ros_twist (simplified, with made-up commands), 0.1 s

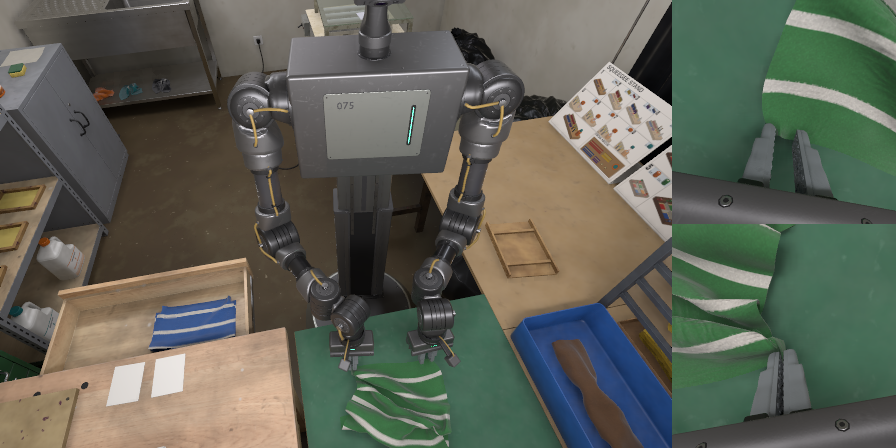R 461 -67 865, 24 0 -97, 0 -100 0, 3. L 446 138 854, 15 3 -99, 19 -98 0, 18. Base. Camera 784 -81 1864, -63 -1 -77, 2 100 -4

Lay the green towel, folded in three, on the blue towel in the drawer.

right_twist: {linear: {x: 0.000, y: 0.000, z: 0.000}, angular: {x: 0.00, y: 0.00, z: 0.00}}
right_gripper: {position: 0.005}
left_twist: {linear: {x: -0.005, y: -0.011, z: 0.001}, angular: {x: 0.00, y: 0.00, z: 0.00}}
left_gripper: {position: 0.009}
cmd_vel: {linear: {x: 0.000, y: 0.000}, angular: {z: 0.00}}
